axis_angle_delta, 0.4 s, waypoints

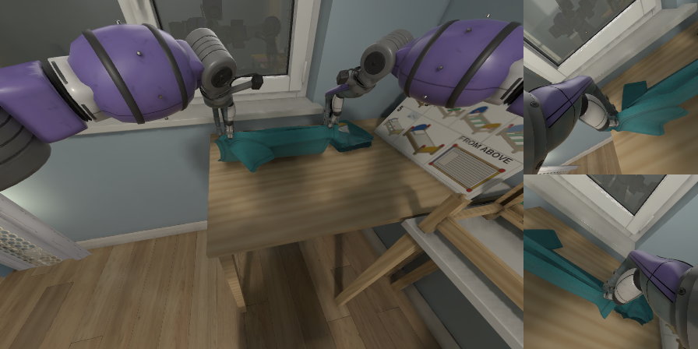R 669 -330 933, 2 0 -100, 100 -1 2, 0, tips 15 37 124, 22 49 125, 3 47 125, -12 47 122. L 670 -16 934, 2 0 -100, -100 0 -2, 1, tips 16 -34 125, 22 -49 125, 8 -50 126, -12 -47 122. Base. Head -12 42. Camera 201 -16 1186, 72 -15 -67, -20 -98 0

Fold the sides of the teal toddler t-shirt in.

right position: 0.0 -0.3 0.0; thumb: 0.5 3.6 -1.8; index: -0.4 -2.3 -1.2; middle: 0.3 -1.0 -0.6
left position: 0.1 -0.2 0.0; rotation: 0.25 -0.79 -0.56 0.1; gripper: 0.0; thumb: 0.5 -4.0 -2.0; index: -0.4 2.3 -1.2; middle: -0.2 1.1 -0.6; ring: 0.0 0.0 0.0
base: 0.0 0.2 0.0
